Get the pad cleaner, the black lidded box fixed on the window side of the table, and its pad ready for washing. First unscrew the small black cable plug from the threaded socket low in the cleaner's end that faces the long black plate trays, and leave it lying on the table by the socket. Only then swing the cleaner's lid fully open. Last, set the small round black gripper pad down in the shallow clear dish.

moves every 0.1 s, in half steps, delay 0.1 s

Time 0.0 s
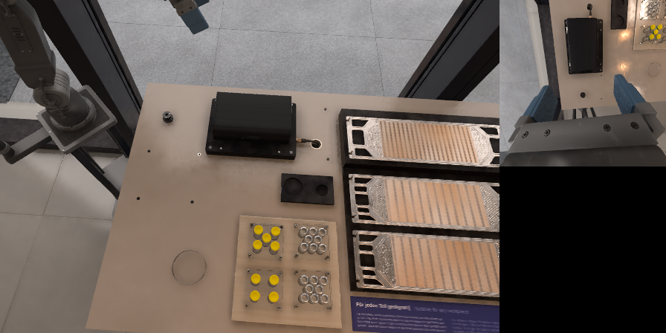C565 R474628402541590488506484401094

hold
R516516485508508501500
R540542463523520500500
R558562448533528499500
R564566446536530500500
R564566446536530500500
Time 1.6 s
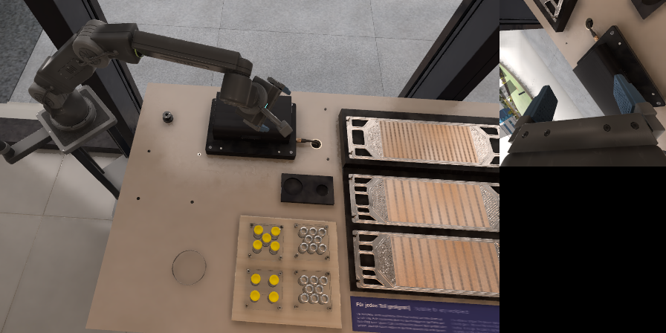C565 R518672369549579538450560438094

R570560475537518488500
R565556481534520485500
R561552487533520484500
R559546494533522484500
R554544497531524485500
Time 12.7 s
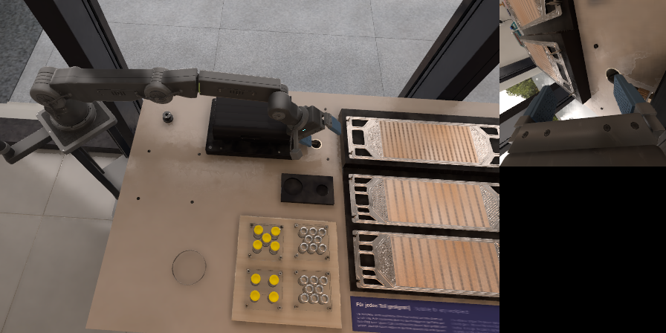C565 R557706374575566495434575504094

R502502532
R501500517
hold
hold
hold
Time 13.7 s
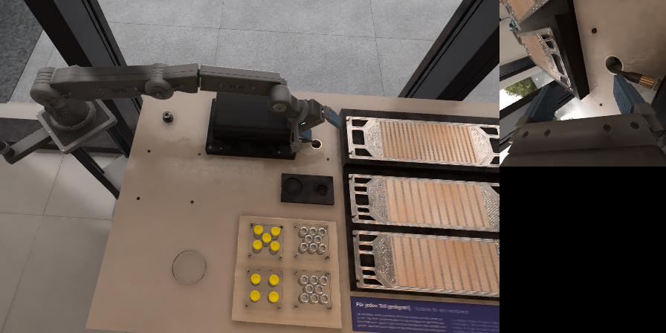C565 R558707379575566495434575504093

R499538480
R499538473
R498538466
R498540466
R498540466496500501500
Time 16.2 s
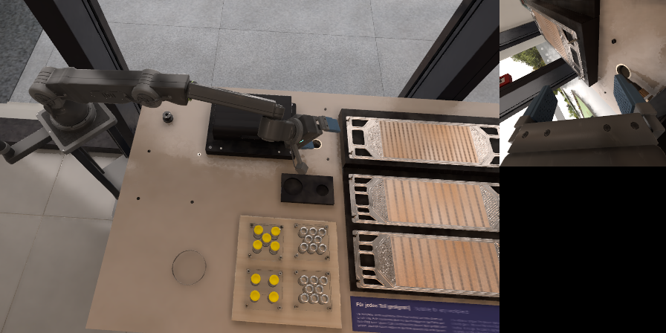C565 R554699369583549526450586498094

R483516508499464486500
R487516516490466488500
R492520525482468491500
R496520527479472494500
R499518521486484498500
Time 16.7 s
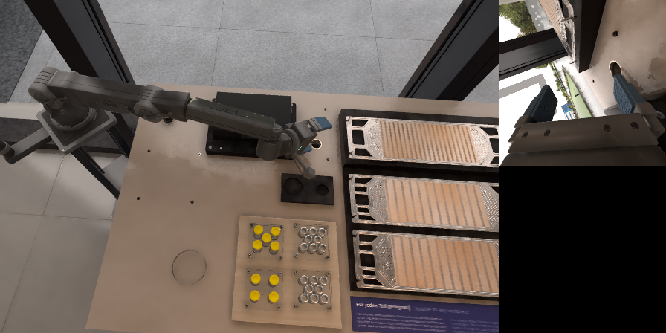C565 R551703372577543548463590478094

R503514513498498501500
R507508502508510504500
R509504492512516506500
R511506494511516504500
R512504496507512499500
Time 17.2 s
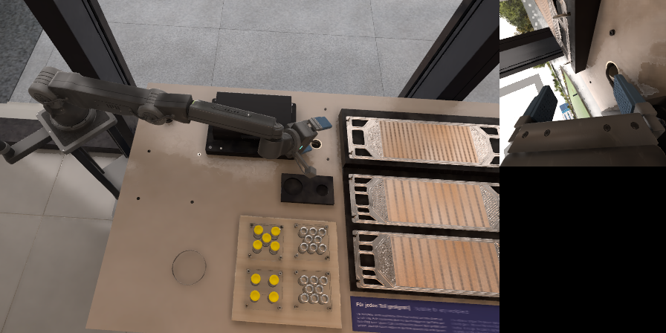C565 R552706373577544546460590480094

R504492492509508495500
R495480484511506494500
R484466477510502497500
R477464475508498504500
R477464478508498509500
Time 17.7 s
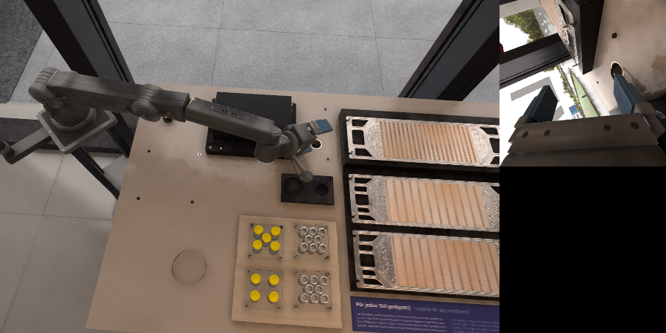C565 R551701369580539545461592489094

R478470482508498509500
R484478487505498506500
R491488492503498503500
hold
R499498498
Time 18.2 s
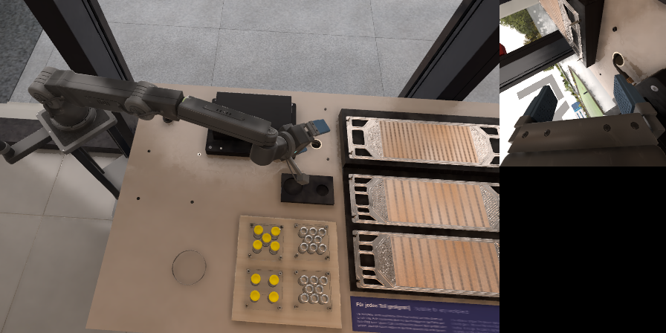C565 R547695366577541549456590493094

hold
hold
R508516514503496495500
R515532529506492488500
R520542538507492484500
R519536533507492484500
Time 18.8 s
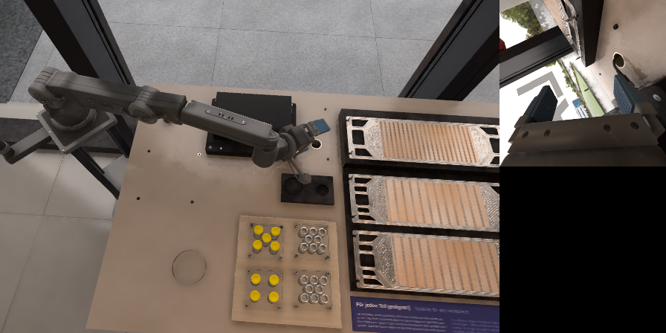C565 R549699369577536552462592494094

R512526521505494491500
R505516509
R501512502
R500518500
R500522497496500501500
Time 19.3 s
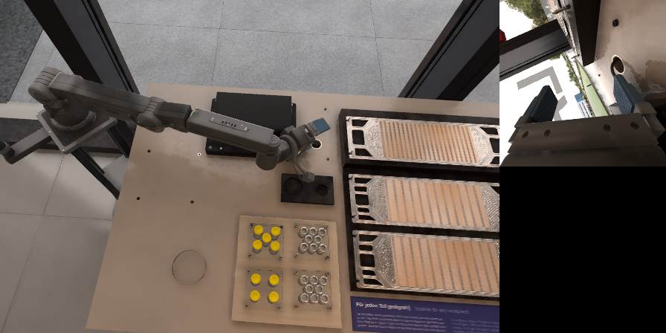C565 R551704373577530556467594495093

R502526496493502501500
R501528492488502502500
R498522491487502503500
R500520490487502503500
R501518494490500503500
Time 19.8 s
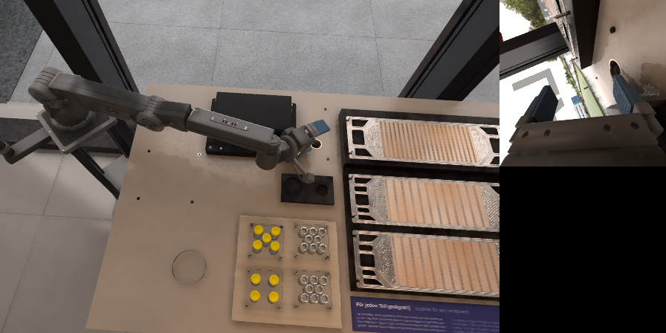C565 R551705372578533553467594490092

R499514493491500502500
R499508496496500501500
hold
R499508496
hold
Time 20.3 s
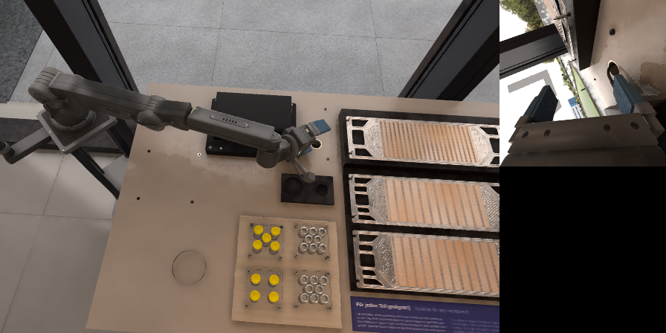C565 R551705372578535552466593488093

hold
R500490487501510504500
R502476480503520510500
R506466482500528513500
R512474490495532517500
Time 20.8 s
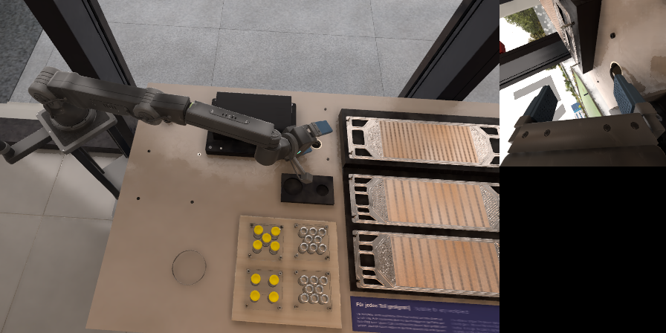C565 R551702369581539545460592493094

R517480499492532519500
R517488505489532519500
R518494513488532517500
R516498520488534517500
R515510531485534517500
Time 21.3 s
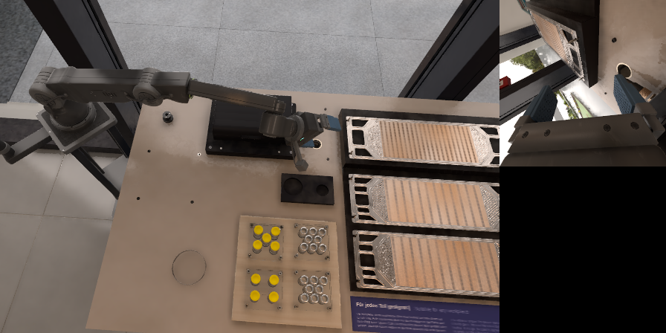C565 R556699370582554517445583499094

R513518538484530515500
R509530537488522514500
R503536526494514512500
R500530516
R501516507500502503500
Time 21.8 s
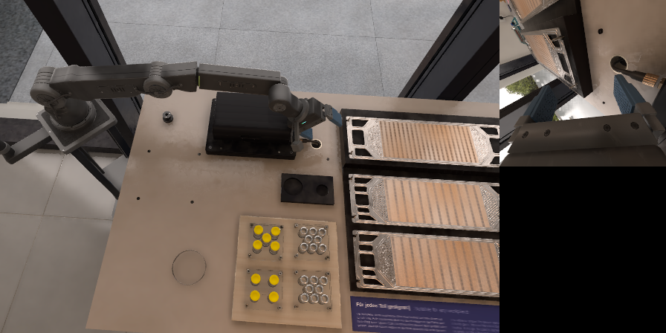C565 R558705378576565496435576504094

hold
hold
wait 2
R500500500
R500506500
R500518500
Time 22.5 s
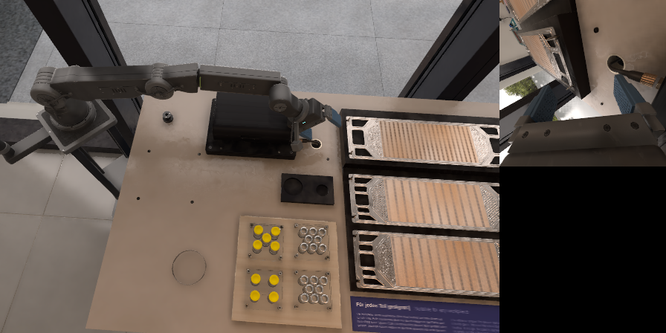C565 R558706379575566495434575504094

R502526499
R500534497
R501540492
R500540484
R501532476
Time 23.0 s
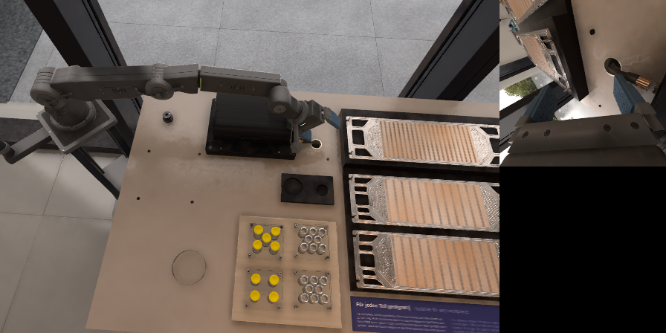C565 R558709379575566495434575504093

R499530470
R499530467
R499530467
R499530473
hold
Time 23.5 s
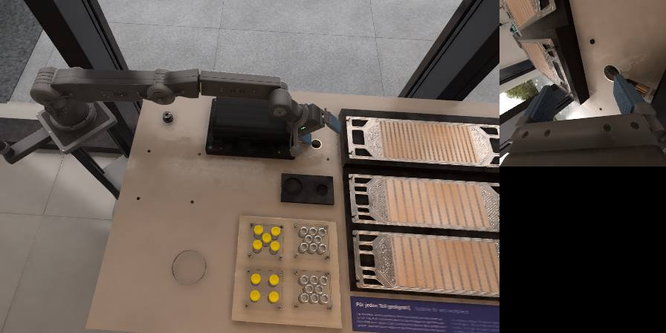C565 R557708375574567494434575506093

hold
hold
R502514490
R502496493497494497500
R502476486499494493500
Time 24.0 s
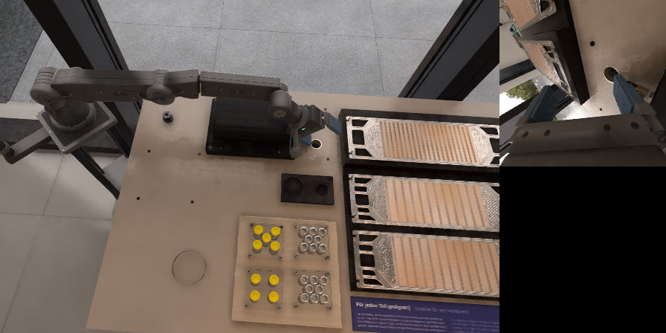C565 R557708375574566494434575506094

R501460479501492489500
R498456478504484486500
R495466484510476484500
R492478486513472484500
R488486492513470484500
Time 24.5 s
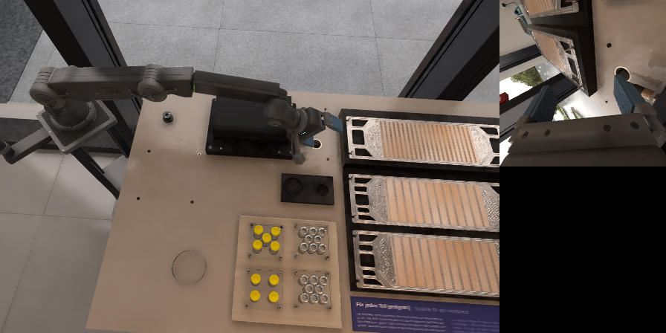C565 R557700370581558508442581501094

R486496496512470486500
R485502497510470484500
R484510500509468485500
R484512503505468483500
R488514510496468485500
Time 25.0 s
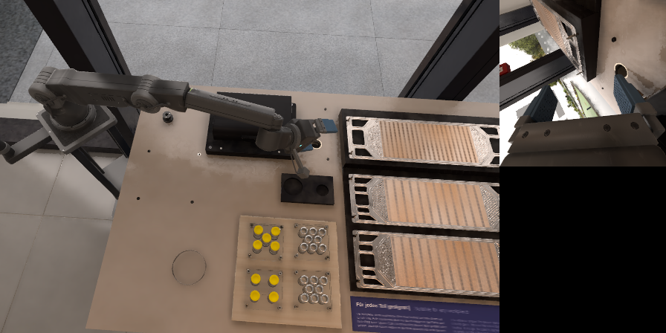C565 R553700369582545535454588495094

R489518519487468490500
R493518523481470492500
R496518524481476495500
R501516520
R503512513498500501500
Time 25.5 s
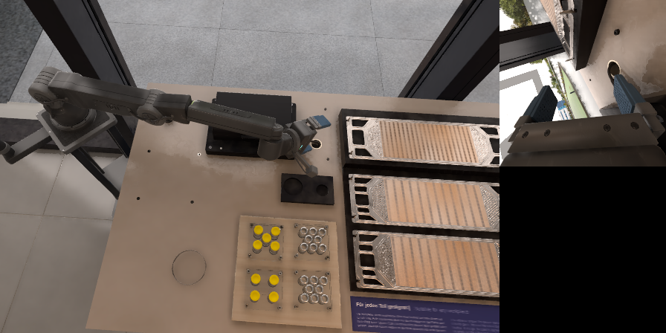C565 R551704374575544549465590473094

R506508501507510505500
R509506492512516506500
R512506493513514503500
R512502496510512500500
R504492492507508497500
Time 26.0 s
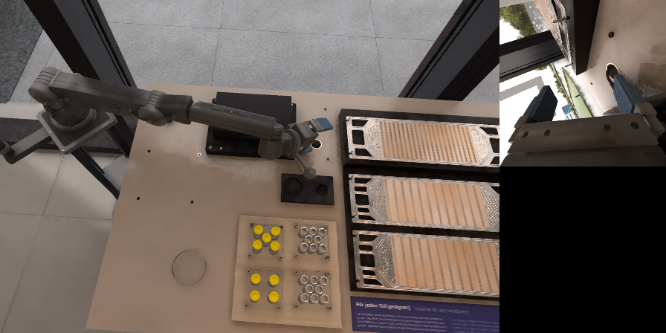C565 R553706373578544545460590482094

R495480484509506495500
R484468477510502497500
R477464475510500502500
R477462478508498507500
R478468482508496509500
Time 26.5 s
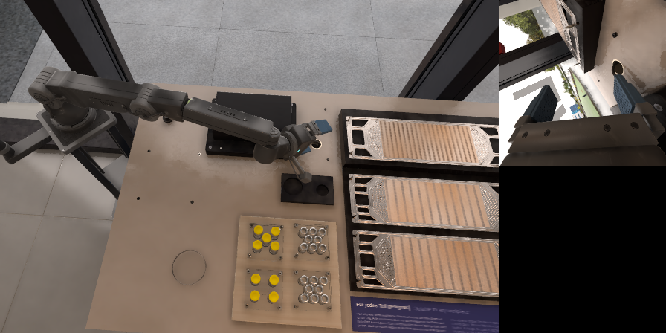C565 R550699368579540546460591491094

R483478485
R491488492503498503500
R496494498501500502500
hold
hold
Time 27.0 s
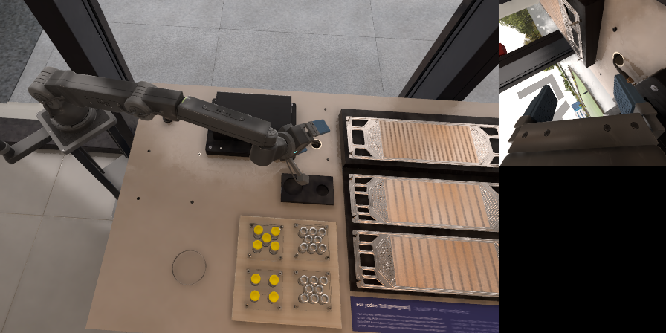C565 R546695366577541549456590493094

hold
R514516514505500493500
R529532526507500487500
R535542534509502482500
R532536530509502482500
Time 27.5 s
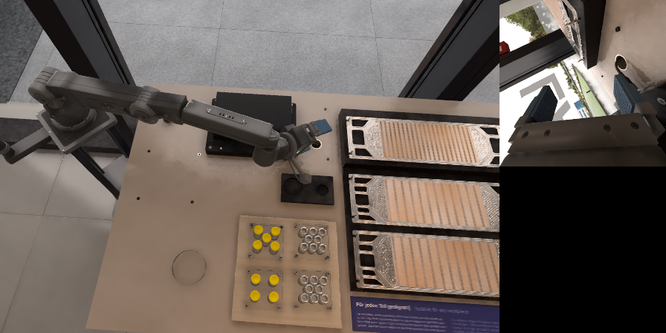C565 R550699369579535550462592496094

R520528522506500488500
R507518512503500495500
R501514504
R501518502
R500522497496502501500
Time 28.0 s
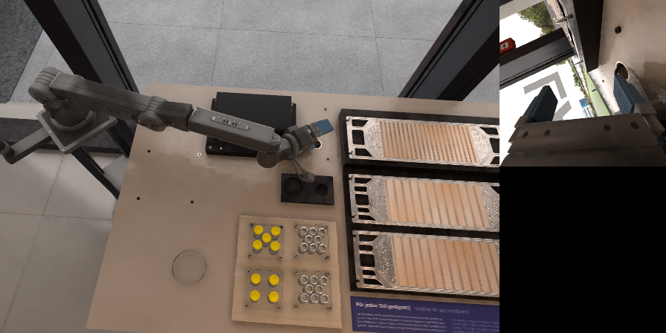C565 R554705373582527551469595500094

R502526496491502505500
R502528493489504506500
R501526489489506506500
R502526486488506507500
R502526486489504506500
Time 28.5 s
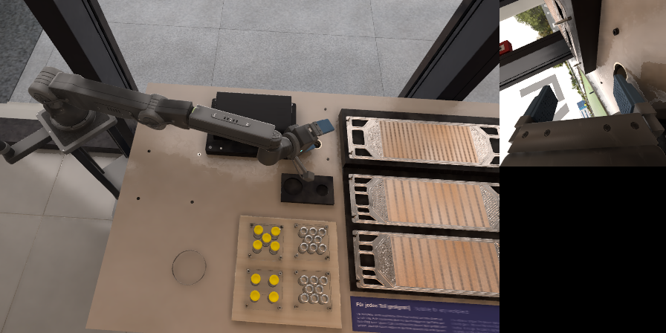C565 R554706373582532547465594497093

R500518497493500503500
R497516497
hold
hold
hold
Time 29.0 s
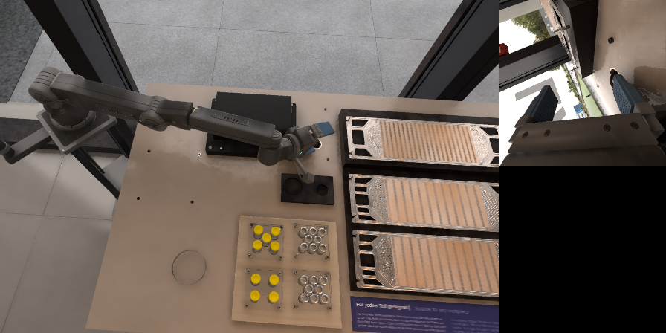C565 R554707372582534545465593493093

hold
hold
R502508506491502505500
R507504512485504507500
R508502514490506503500
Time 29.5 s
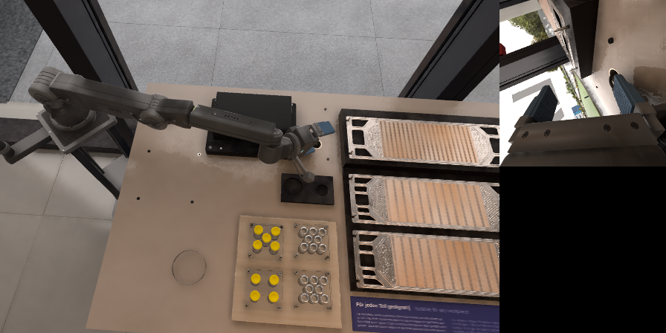C565 R555707372582538543463592490094

R509502511499506496500
R509502505503506495500
R511504501505506496500
R510504502505506496500
hold
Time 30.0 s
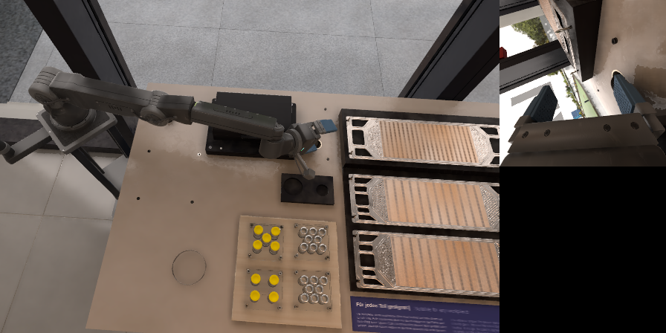C565 R556707373584537540464593491094

hold
hold
R502500496490502503500
R500496487481504508500
R489488483495498504500
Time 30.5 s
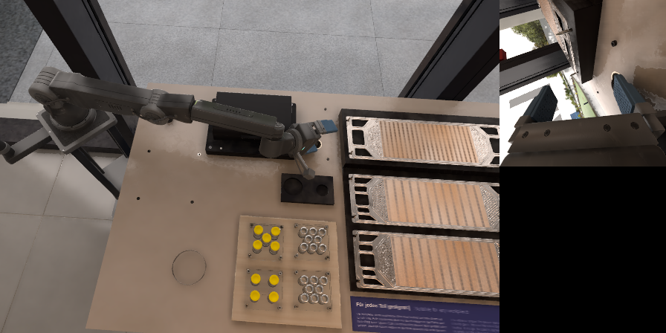C565 R557707372584540537462592488094

R479482486516488500500
R472486497521480501500
R469492512517474502500
R479494512510482502500
R491498505
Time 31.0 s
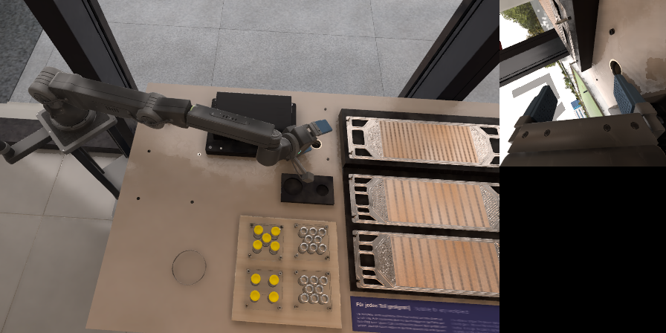C565 R551704372577537552461592492094

hold
hold
hold
hold
hold
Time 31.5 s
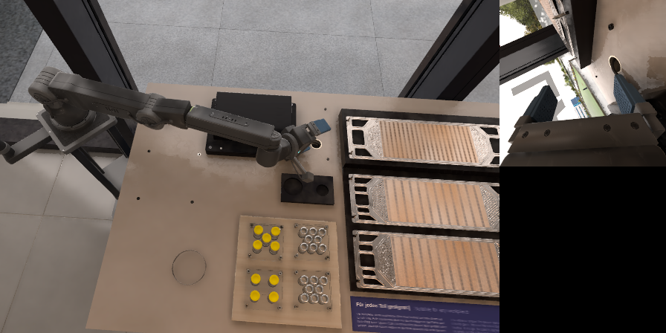C565 R550704372576537553461592492094

R491476482498504504500
R475456466498506510500
R449462462498504517500
R423490472499498524500
R405510481500492528500
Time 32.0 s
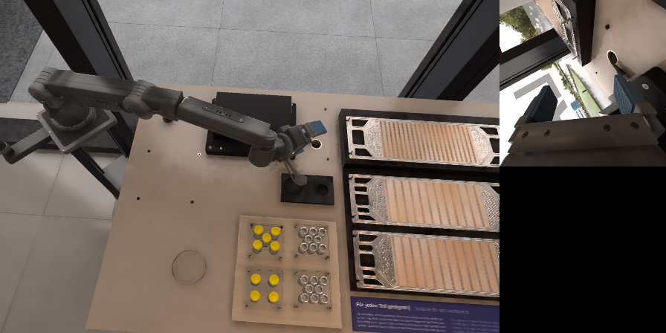C565 R543698366574544550453588492094

R398524488501488533500
R403526498501488530500
R418520510500492523500
R444514522500494513500
R466508528
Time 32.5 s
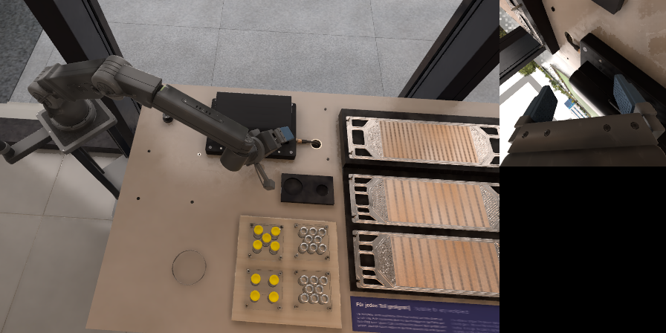C565 R519702365558559556435575488094

R485504523
hold
hold
hold
R501480502
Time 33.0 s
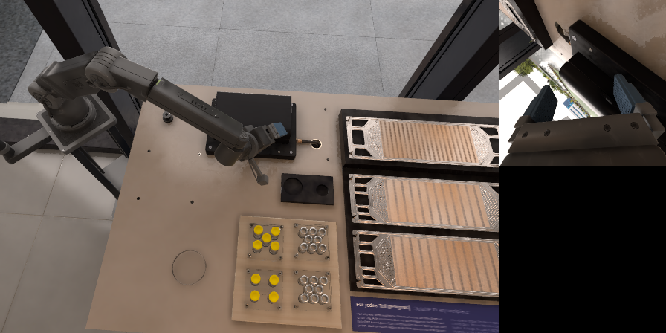C565 R516703369557560556434574487094

R501460504
R501440517
R502430532
R502420544
R503420552
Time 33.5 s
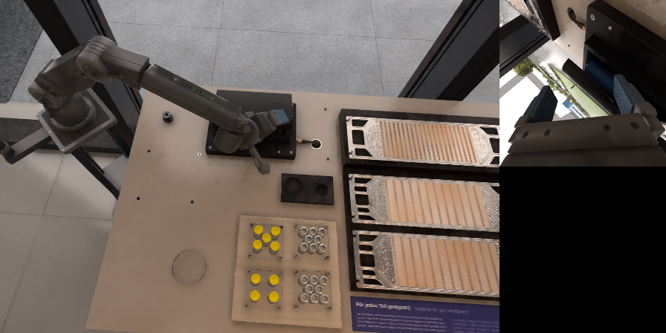C565 R516690372557560556434574487094

R504424556
R505430563
R507440572
R506452577
R504464582
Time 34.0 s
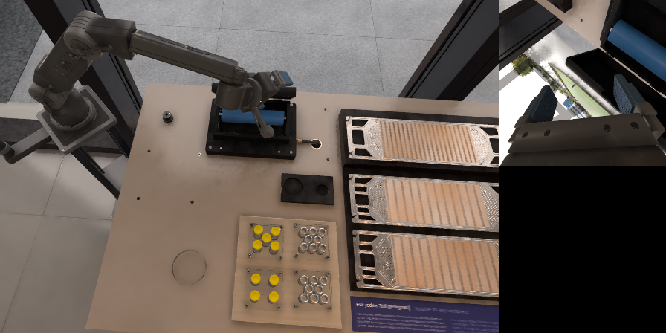C565 R518672389557560556434574487094

R504474582
R505486576
R504492566
R503498542
hold
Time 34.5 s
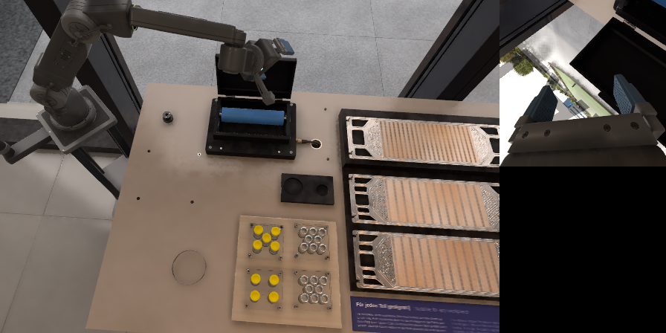C565 R519667408557560556434574487094

hold
hold
R454514494491500508470
R410530488480500516500
R388536485474498519500
